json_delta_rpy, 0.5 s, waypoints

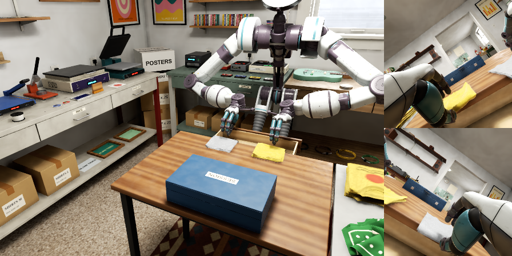R 594 -130 841, 66 -1 -75, 75 -1 66, 42, tips 21 27 153, 30 89 155, 6 89 154. L 590 119 839, 66 0 -75, -75 0 -66, 42, tips 21 -27 153, 30 -89 155, 6 -89 155. Base. Camera 1824 294 1456, -80 -42 -42, -45 89 -2

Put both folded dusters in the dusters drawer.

{"right": {"position": {"x": -4.5, "y": 0.0, "z": -30.0}, "rotation": {"roll": 0.1, "pitch": -10.0, "yaw": 0.0}, "thumb": {"thumb_x": -0.1, "thumb_y": -0.2, "thumb_z": 0.1}, "index": {"index_x": 0.4, "index_y": 0.8, "index_z": -0.8}, "middle": {"middle_x": -0.3, "middle_y": 1.1, "middle_z": 0.1}}, "left": {"position": {"x": -4.5, "y": 0.0, "z": -28.0}, "rotation": {"roll": 0.0, "pitch": -9.7, "yaw": -0.1}, "grip": 0.34, "thumb": {"thumb_x": 0.2, "thumb_y": -0.4, "thumb_z": 0.1}, "index": {"index_x": 0.0, "index_y": 0.5, "index_z": 0.0}, "middle": {"middle_x": 0.0, "middle_y": 0.3, "middle_z": -0.1}}, "base": {"forward": 1.0, "left": 0.0, "turn_left": 0.0}}
